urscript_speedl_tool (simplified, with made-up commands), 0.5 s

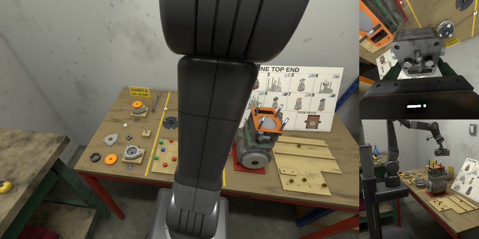R 224 341 572, 20 93 32, -85 0 53, 92. Base. Head 9 46. Camera 1517, 0 72 70, 100 0 0

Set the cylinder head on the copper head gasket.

speedl(in_tool([0.070, -0.206, -0.058, -0.23, -0.01, -0.57]), a=5)
rq_move(65)
set_base([0.000, 0.000, 0.000])
set_head([0.00, 0.00])
